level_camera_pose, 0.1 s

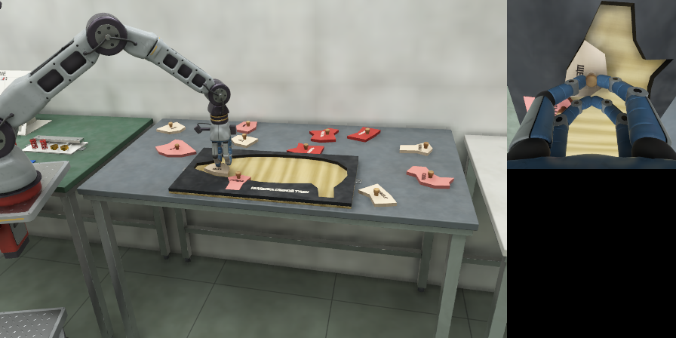R -149 684 1427, 0 100 1, 10 -1 100, 11, tips 18 -13 146, 18 14 145, -18 5 145, -18 -5 145. Base. Camera 739, -3 45 89, 100 6 0
R463671607500600501510499600011t500500500i500500500m500500500r500500500 B500500500

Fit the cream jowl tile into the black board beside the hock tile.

R463673607500600501510499600000t500521489i500470484m500472482r500528482
